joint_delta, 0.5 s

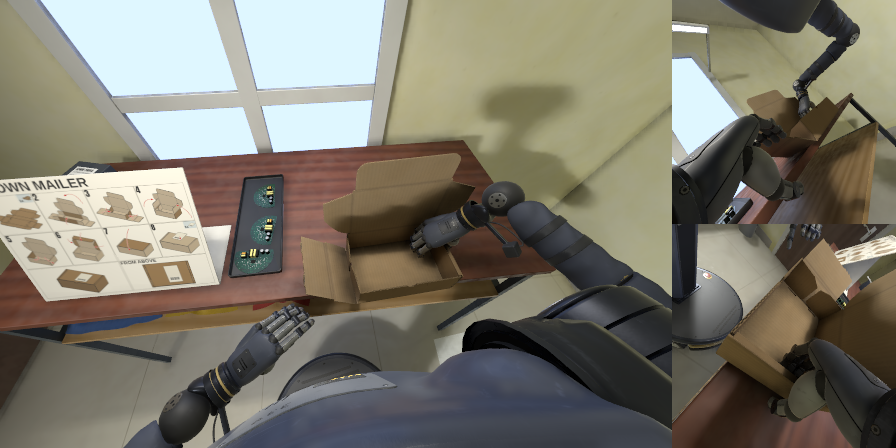R joints -19 59 11 115 85 -77 -72, 353 -363 842, 9 -14 -99, 13 98 -13, 47, tips 15 15 124, 21 76 125, 4 78 125, -12 79 122, -27 81 109. L joints -29 47 -34 128 -33 19 40, 243 30 864, 39 -69 -60, -18 59 -79, 72, tips 15 -3 124, 21 -90 125, 4 -90 125, -12 -91 122, -28 -92 108. Torso joints 706. Base. Head -16 54. Camera 118 -19 1408, 57 -16 -81, -28 -96 0

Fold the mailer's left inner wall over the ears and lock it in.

R501496479496478507498511t500500500i504524499m500500500r500500500l500499500 L614505456478507475558501t500501500i500500500m500500500l500500500 T499 B500500500
